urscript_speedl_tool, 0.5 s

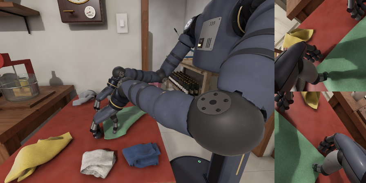R -183 340 619, 3 100 2, -88 3 -47, 41, tips 15 19 124, 21 75 125, 4 76 125, -13 76 121, -28 78 109. L -137 340 438, 4 100 0, 100 -4 2, 43, tips 15 -18 124, 21 -76 126, 4 -76 125, -12 -76 122, -28 -78 109. Base. Camera 1161, -1 35 94, 100 3 0

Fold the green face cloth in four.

speedl(in_tool([0.000, -0.002, 0.009, 0.00, 0.00, 0.00]), a=5) # right
rq_move(143) # right
set_thumb([0.000, 0.000, 0.000]) # right
set_index([0.000, 0.000, 0.000]) # right
set_middle([0.000, 0.000, 0.000]) # right
set_ring([0.000, 0.000, 0.000]) # right
set_little([0.000, 0.000, 0.000]) # right
speedl(in_tool([0.000, 0.001, 0.012, 0.00, 0.00, 0.00]), a=5) # left
rq_move(142) # left
set_thumb([0.000, 0.000, 0.000]) # left
set_index([0.000, 0.000, 0.000]) # left
set_middle([0.000, 0.000, 0.000]) # left
set_ring([0.000, 0.000, 0.000]) # left
set_little([0.000, 0.000, 0.000]) # left
set_base([0.000, 0.000, 0.000])
